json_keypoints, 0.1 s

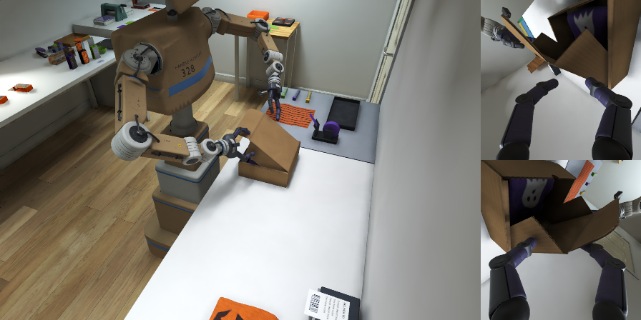R 386 -119 183, 37 87 -34, -41 48 78, 70, tips 0 -48 146, 0 38 145. L 414 107 204, 28 -86 -42, 32 50 -81, 44, tips 0 49 146, 0 -12 147. Base. Camera 734 -1075 947, -29 71 -64, 93 38 0
{"right": {"points": [342.2, -222.6, 224.0, 404.7, -140.2, 148.3, 368.0, -97.2, 218.2], "thumb": [0.0, -48.5, 146.0], "index": [0.0, 38.0, 144.7]}, "left": {"points": [380.6, 210.6, 254.7, 424.0, 122.7, 178.5, 403.5, 91.1, 230.0], "thumb": [0.0, 48.7, 146.4], "index": [0.0, -11.7, 146.9]}, "base": [0.0, 0.0, 0.000]}

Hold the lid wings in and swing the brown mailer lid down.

{"right": {"points": [342.0, -222.5, 224.1, 404.4, -139.9, 148.8, 368.0, -97.3, 218.1], "thumb": [0.0, -48.7, 145.9], "index": [0.0, 36.0, 146.7]}, "left": {"points": [380.6, 210.6, 254.7, 423.2, 121.3, 180.6, 404.3, 92.4, 227.8], "thumb": [0.0, 49.4, 146.3], "index": [0.0, -5.7, 146.9]}, "base": [0.1, 0.2, 0.000]}
